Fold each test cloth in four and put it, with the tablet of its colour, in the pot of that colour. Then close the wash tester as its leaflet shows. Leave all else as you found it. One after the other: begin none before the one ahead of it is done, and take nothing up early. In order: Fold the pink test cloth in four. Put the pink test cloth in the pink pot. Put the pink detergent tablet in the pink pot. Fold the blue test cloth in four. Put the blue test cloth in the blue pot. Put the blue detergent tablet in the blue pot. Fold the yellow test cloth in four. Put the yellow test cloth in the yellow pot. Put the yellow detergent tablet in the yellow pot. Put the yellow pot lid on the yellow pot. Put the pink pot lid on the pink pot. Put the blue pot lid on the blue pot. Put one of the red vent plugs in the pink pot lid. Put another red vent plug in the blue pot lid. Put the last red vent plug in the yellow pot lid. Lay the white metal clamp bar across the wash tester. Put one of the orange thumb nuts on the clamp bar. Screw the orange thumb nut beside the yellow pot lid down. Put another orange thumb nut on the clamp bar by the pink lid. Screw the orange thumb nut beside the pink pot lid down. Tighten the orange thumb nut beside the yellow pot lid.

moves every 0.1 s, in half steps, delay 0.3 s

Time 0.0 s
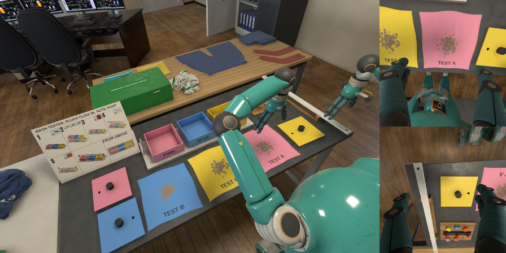C546 R670660418500600501409500458126t500425646i512574647m488574647e729633383 L584658403500600500591500541126t500575645i512426647m488426647e525613358

hold
B505500500
B519500500
B534500500
B543500500
B543500500
B533500500
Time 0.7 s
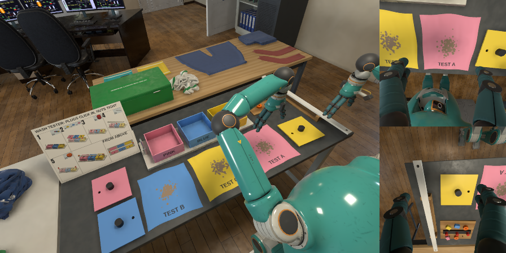C546 R667660424500600501409500458126t500425646i512574647m488574647e726633390 L582658408500600501591500541126t500575645i512426647m488426647e522613365

B517500500
hold
hold
hold
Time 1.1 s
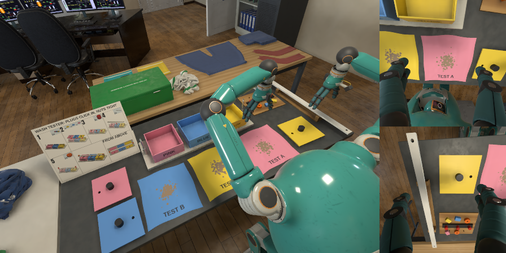C546 R660661439500600500409500458126t500425646i512574647m488574647e719633403 L575659424500600500591500541126t500575645i512426647m488426647e516613379

hold
hold
hold
hold
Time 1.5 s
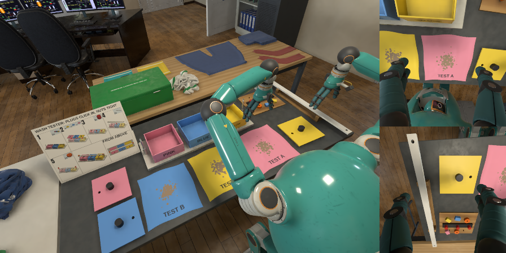C546 R661660438500600501409500458126t500425646i512574647m488574647e720633403 L575658422500600500591500541126t500575645i512426647m488426647e516613378

hold
hold
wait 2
R500502500500498500500
R500504498
